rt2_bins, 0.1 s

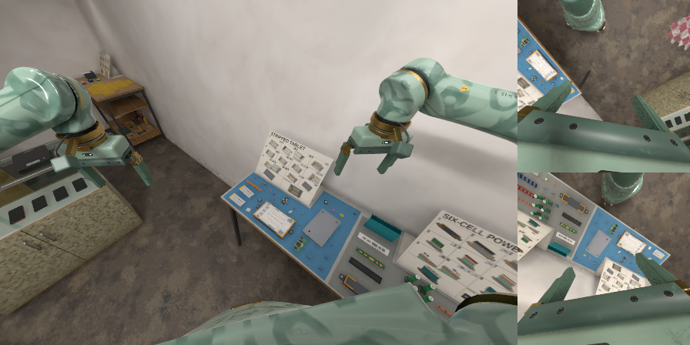R 361 -342 1356, 1 0 -100, 14 99 0, 110. L 435 266 1355, 0 0 -100, 13 99 -1, 110. Base. Head -11 46. Camera 91 -15 1683, 68 -13 -72, -19 -98 0

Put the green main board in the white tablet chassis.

0 128 128 128 128 128 128 0 128 128 128 128 128 128 0 130 130 126 128 128
